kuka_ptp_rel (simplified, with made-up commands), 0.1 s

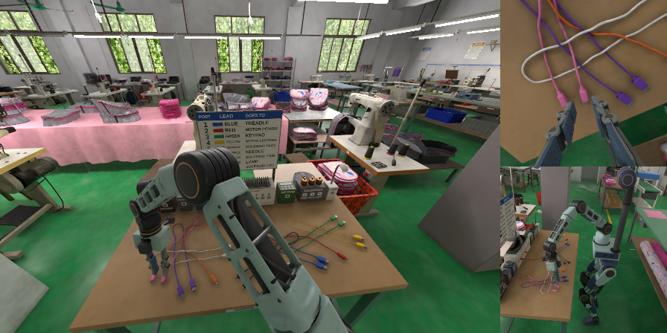R joints -35 50 18 85 -4 53 -118, 363 427 67, -20 4 -98, -21 -98 0, 30. Torso joints 366. Base. Head -6 32. Camera 8 126 724, 84 -9 -53, -10 -99 0

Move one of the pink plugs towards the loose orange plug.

PTP_REL {A1 -0.51, A2 0.34, A3 -0.46, A4 0.95, A5 -0.83, A6 -2.00, A7 0.56}
